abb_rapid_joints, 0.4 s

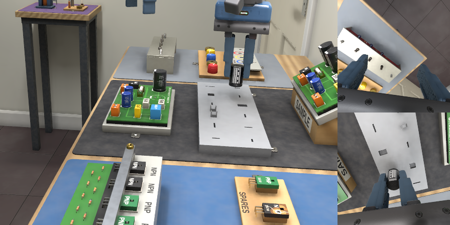R joints 3 27 66 0 -93 -56, 600 -242 67, 1 0 -100, -81 59 -1, 23. L joints -11 23 84 0 -107 11, 562 119 129, 0 0 -100, 0 100 0, 94. Torso joints 802. Base. Camera 120 -878 298, 44 82 -38, 89 -46 4
T_ROB_R: MoveAbsJ [2.9,27.3,66.1,0.0,-93.1,-56.5], vmax, fine, tool0;
T_ROB_R: g_MoveTo 23.3;
T_ROB_L: MoveAbsJ [-11.4,23.1,83.9,0.0,-107.0,11.4], vmax, fine, tool0;
T_ROB_L: g_MoveTo 94.0;
Set_torso [802.2];
Set_base [0.0,0.0,0.0];

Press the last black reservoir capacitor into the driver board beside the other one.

T_ROB_R: MoveAbsJ [1.2,14.4,87.8,-0.1,-102.1,-11.2], vmax, fine, tool0;
T_ROB_R: g_MoveTo 0.1;
Set_base [0.1,0.0,0.0];
